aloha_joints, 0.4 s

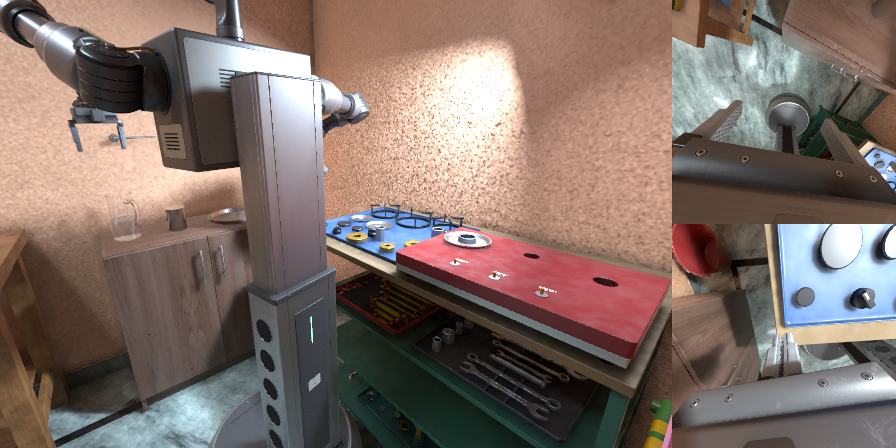R joints 80 80 -112 127 -65 -20 45, 290 -463 120, 0 0 -100, -100 4 0, 2. L joints 120 17 -118 84 -74 30 154, 584 187 392, 0 0 -100, 0 -100 0, 110. Torso joints 889. Base. Camera -690 473 436, 63 -71 -30, -75 -66 -2
[2.092, 0.296, -2.067, 1.463, -1.299, 0.529, 2.685, 1.00, 1.388, 1.400, -1.952, 2.217, -1.128, -0.351, 0.787, 0.02, 0.889, 0.000, 0.000, 0.000]

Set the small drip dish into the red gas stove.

[2.095, 0.299, -2.064, 1.471, -1.299, 0.527, 2.691, 1.00, 1.368, 1.471, -1.955, 2.190, -1.090, -0.343, 0.743, 0.06, 0.889, 0.000, 0.000, 0.000]
